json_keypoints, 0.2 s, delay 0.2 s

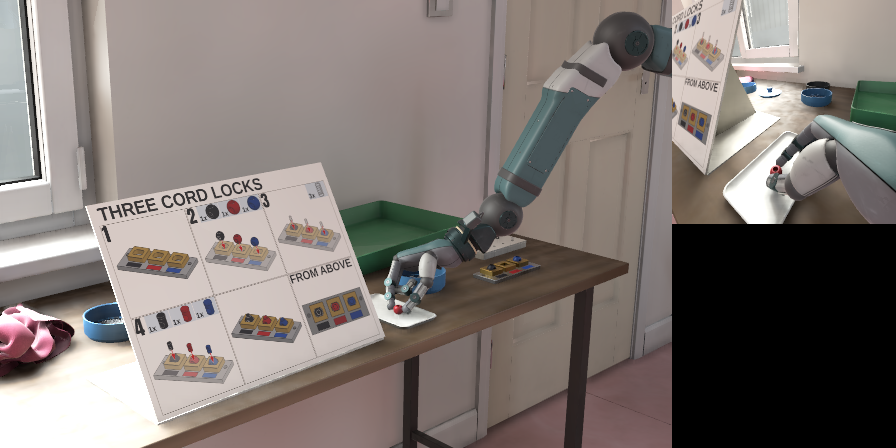R 714 298 20, 25 65 -72, 93 -36 0, 6, tips 15 31 124, 16 60 125, 6 43 72. Base. Camera 551 1752 563, 18 -95 -27, -98 -18 0
{"arm": {"points": [683.8, 220.3, 106.1, 702.1, 303.0, 20.1, 726.2, 293.7, 20.1], "thumb": [15.3, 30.8, 124.5], "index": [15.6, 59.9, 125.4], "middle": [6.2, 43.3, 71.7]}, "base": [0.0, 0.0, 0.000]}

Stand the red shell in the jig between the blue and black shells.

{"arm": {"points": [684.2, 220.6, 111.9, 703.4, 302.8, 25.9, 725.3, 294.4, 25.9], "thumb": [15.4, 32.4, 123.5], "index": [15.5, 58.4, 125.0], "middle": [6.1, 43.3, 71.4]}, "base": [0.0, 0.0, -0.001]}
